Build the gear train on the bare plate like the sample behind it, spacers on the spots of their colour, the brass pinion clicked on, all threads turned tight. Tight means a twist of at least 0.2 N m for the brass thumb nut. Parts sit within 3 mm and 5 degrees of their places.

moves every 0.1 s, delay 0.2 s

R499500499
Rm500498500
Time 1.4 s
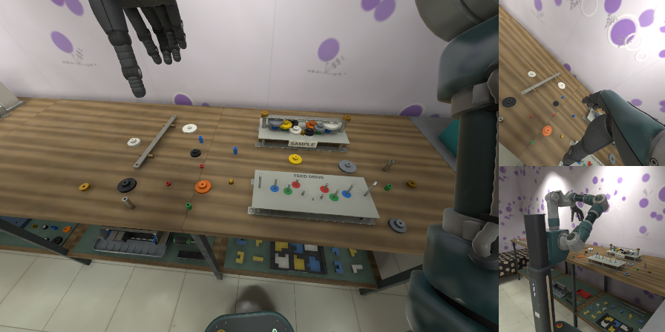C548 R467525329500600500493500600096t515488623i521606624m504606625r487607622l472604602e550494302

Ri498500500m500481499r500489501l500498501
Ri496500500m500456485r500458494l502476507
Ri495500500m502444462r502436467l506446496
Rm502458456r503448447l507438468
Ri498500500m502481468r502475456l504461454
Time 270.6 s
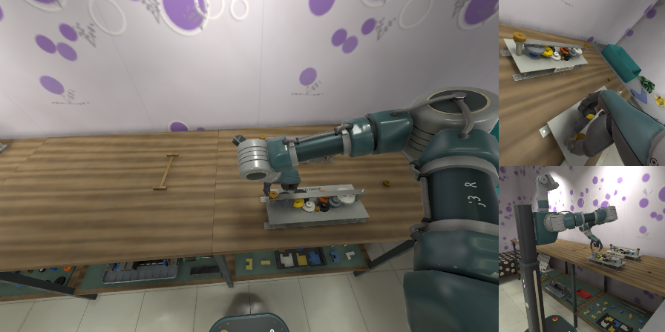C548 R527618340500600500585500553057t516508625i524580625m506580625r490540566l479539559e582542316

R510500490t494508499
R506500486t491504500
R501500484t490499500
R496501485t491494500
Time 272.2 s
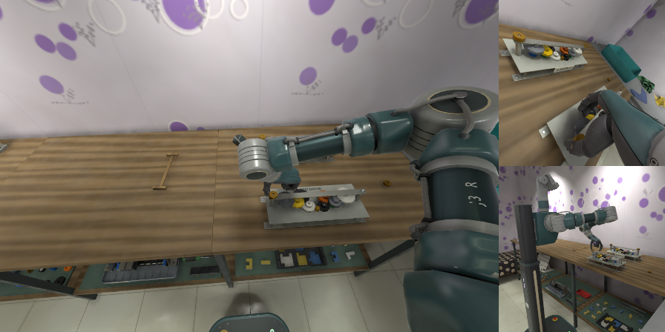C548 R527618340500600500585500553058t517507624i524580625m506580625r490540566l479539559e582542315

R510500491t494510500
R508500486t490510499
R503500483t488508499
R498501482t486502500
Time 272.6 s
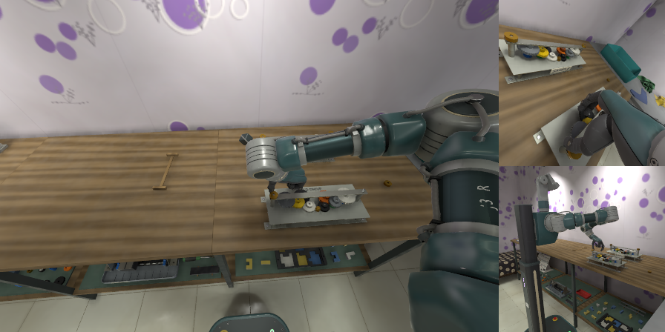C548 R531617340499600500585500553054t526510624i524580625m506580625r490540566l479539559e586542313

R491502485t484494500e493499504
R486502491t489489501
R484501497t493487501
R485501501t499488501m500498500
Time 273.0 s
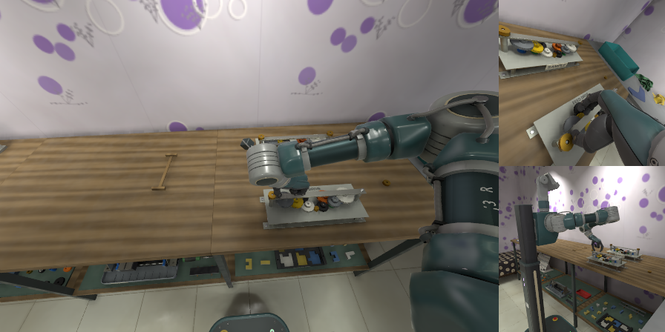C548 R531617335500600500585500552040t513525623i524580625m506581625r490540566l479539559e585542313

R488500506t504490501
R493499510t506494501
R499499511t508498501
R503500510t507501500
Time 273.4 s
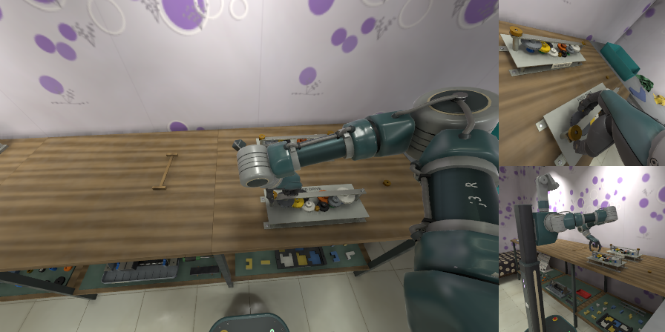C548 R526618336500600500585500553056t507509624i524580625m506580625r490540566l479539559e581542316

R507500508t507505500
R510500505t506508500
R512499501t503511500
R512500495t500512500
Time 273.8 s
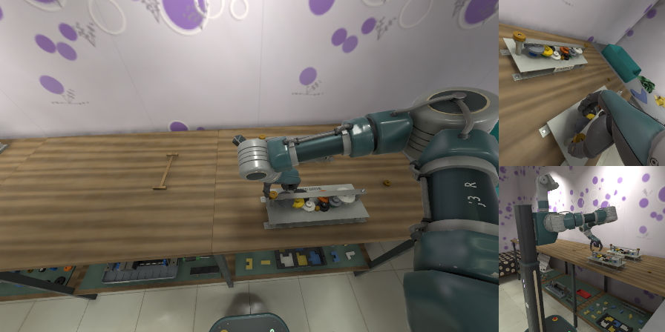C548 R528618340500600500585500553061t516504624i524580625m506580625r490540566l479539559e583542315

R511500490t496513500
R509500487t492515500
R505500485t490516500
R500501483e497498501
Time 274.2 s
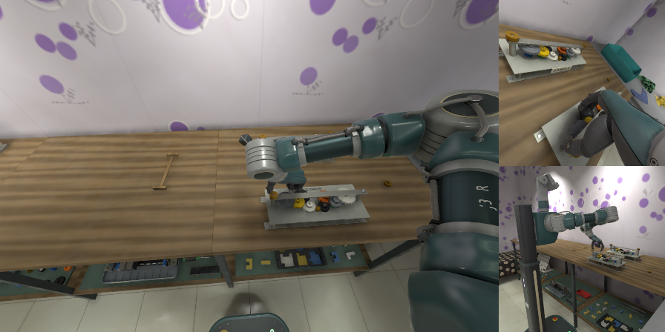C548 R531618340499600500585501553060t527505624i524580625m506580625r490540566l479539559e586542313

R493501484t485500500
R486502489t484493500
R483502495t487488501
R482501499t493484501
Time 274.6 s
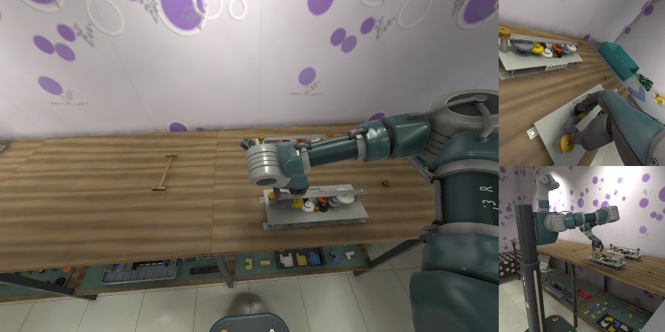C548 R531618335500600500585500552036t519529623i524580625m506580625r490540566l479539559e585542313

R485501501t499483502
R491500501t505486501
Rt508492501
Rt508500501
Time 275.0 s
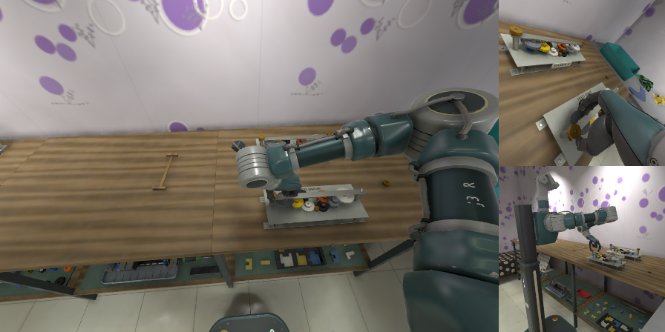C548 R526618335500600500585500553050t504515623i524580625m506581625r490540566l479539559e581542316

Rt506504501
hold
Rt502503500
R495499497t501500500i500495501m500495500
